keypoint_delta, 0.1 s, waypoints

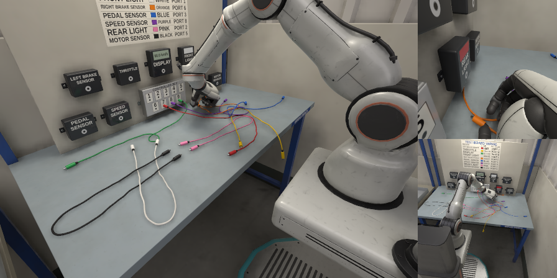R -56 406 1035, -32 86 39, 78 0 63, 12, tips 25 43 155, 25 91 156, 9 61 105, -14 57 94, -31 55 85. Base. Camera 422, -1 52 86, 100 2 0

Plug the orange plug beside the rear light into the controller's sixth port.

R489507508505499510516499510t500500500i500500500m500500500r500500500l500500500 B500500500
